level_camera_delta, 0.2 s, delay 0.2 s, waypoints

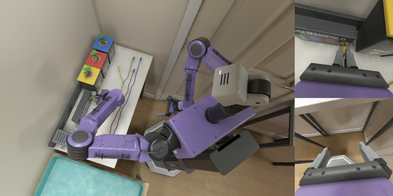R 184 1148 340, -66 74 14, 22 0 98, 94. L -223 1059 354, -65 73 20, 29 0 96, 11. Base. Camera 1967, 8 94 33, 100 -8 0

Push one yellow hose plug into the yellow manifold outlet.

R500500501500499500500 L486501504500500500489 B500500500
